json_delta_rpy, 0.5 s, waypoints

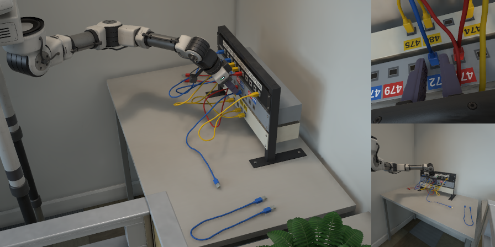R 899 -60 178, 58 -1 -82, 3 100 0, 18. Base. Camera 298 -1448 1111, 23 78 -58, 95 -31 -4

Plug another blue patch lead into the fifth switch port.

{"arm": {"position": {"x": -88.5, "y": -44.4, "z": 60.0}, "rotation": {"roll": -0.4, "pitch": 2.8, "yaw": -15.7}, "grip": 0.25}, "base": {"forward": -0.3, "left": -0.5, "turn_left": 0.0}}
